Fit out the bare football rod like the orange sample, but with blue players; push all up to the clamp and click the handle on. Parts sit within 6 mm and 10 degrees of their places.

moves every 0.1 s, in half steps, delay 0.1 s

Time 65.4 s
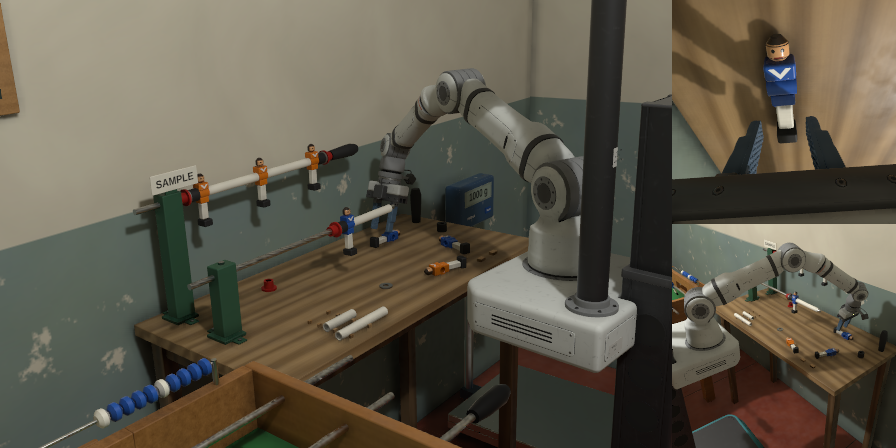C518 R522670742480595477575500434042e568567683

R494530492
R497522495
R498512497
hold
hold
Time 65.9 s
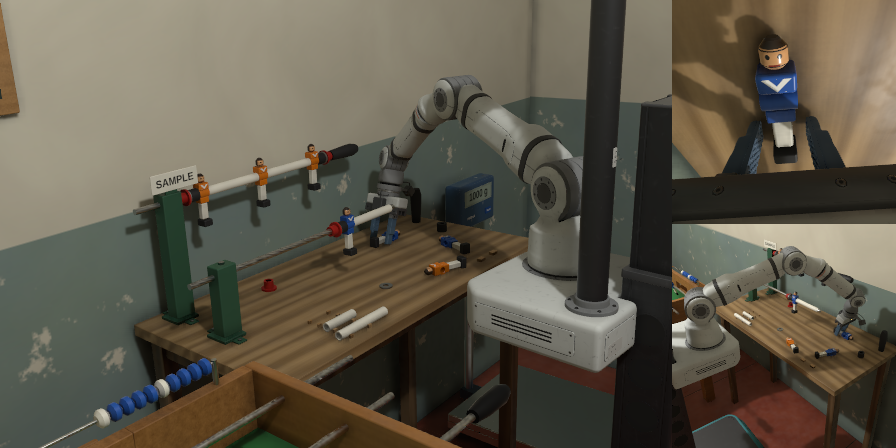C518 R521676740480595476575500434042e567569683

R500500500
hold
R500500500500500500469
hold
hold
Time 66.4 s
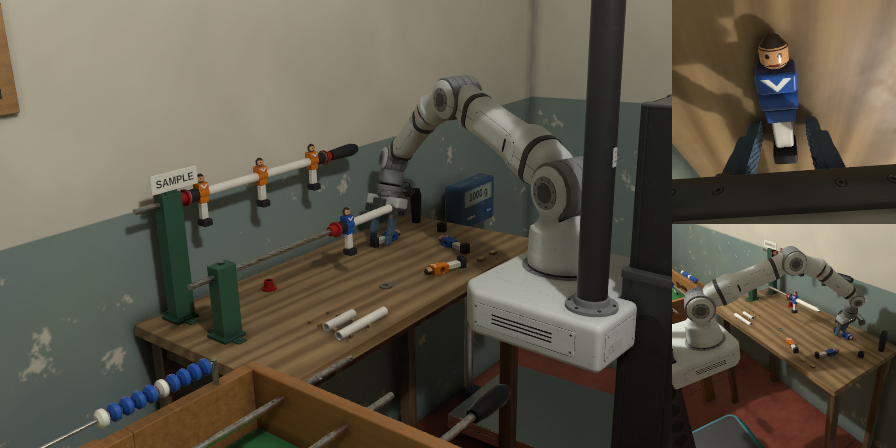C518 R521676740480595477575500434040e567569683

hold
hold
hold
hold
hold
R502484499502500499500
